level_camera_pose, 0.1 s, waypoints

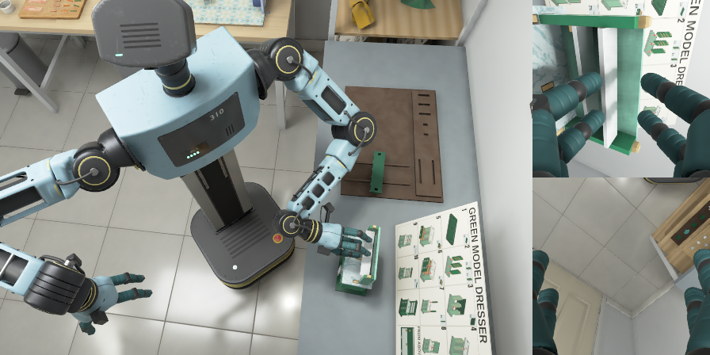R -379 823 97, 0 100 0, 83 0 55, 112, tips 19 -66 131, 19 66 131, -19 66 131, -19 -66 131. L 178 1043 263, 89 42 -19, 41 -91 -9, 30, tips 19 23 131, 19 -23 131, -19 -23 131, -19 23 131. Base. Camera 1261, -7 91 42, 100 7 0
R405706274500600500583500555112t500500500i500500500m500500500r500500500 L545761316589542481541409491030t500500500i500500500m500500500r500500500 B500500500

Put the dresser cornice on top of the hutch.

R405706274500600500583500556112 L546760314589541480540409491030t500499501
